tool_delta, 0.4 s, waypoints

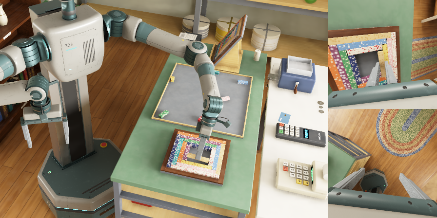R -397 1070 1054, 0 100 0, -98 0 -20, 128. L 215 1284 1206, -17 95 -28, -21 -31 -93, 18. Base. Camera 1341, 3 64 77, 100 -4 0

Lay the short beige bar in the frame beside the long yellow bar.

R500500500 L500499501500520506482
